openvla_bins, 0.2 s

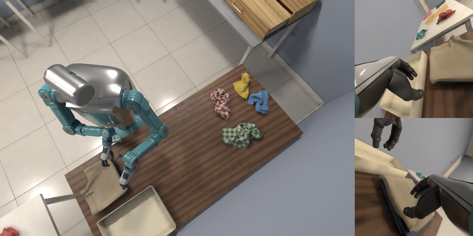R -465 301 1333, 2 66 75, -33 72 -62, 40, tips 15 19 124, 21 74 125, 4 74 126. L -322 397 1231, -5 42 91, 36 -84 41, 41, tips 15 -19 124, 21 -74 125, 4 -75 125. Base. Camera 1487, 0 -29 -96

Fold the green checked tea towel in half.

128 128 128 128 128 128 106 128 128 128 128 128 128 128 128 128 128 128 128 128 128 128 108 128 128 128 128 128 128 128 128 128 128 128 128
